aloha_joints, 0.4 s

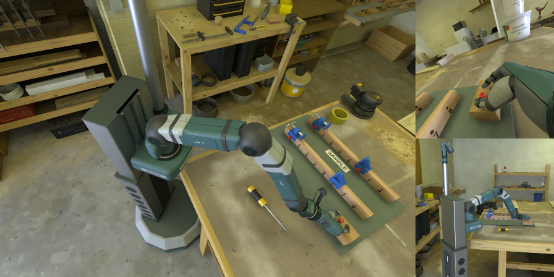R joints 2 62 84 -34 72, 823 9 80, 69 55 -47, 62 -78 0, 18, tips 15 24 124, 15 70 126, 6 43 74. Torso joints 714. Base. Camera 346 -388 915, -16 56 -81, 94 34 5
[0.037, 1.089, 1.467, -0.596, 1.261, 0.19, 0.015, 0.024, 0.124, 0.015, 0.070, 0.126, 0.006, 0.043, 0.074, 0.714, 0.000, 0.000, 0.000]

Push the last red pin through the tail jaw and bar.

[0.038, 1.119, 1.452, -0.611, 1.261, 0.19, 0.015, 0.024, 0.124, 0.015, 0.070, 0.126, 0.006, 0.043, 0.074, 0.714, 0.000, 0.000, 0.000]
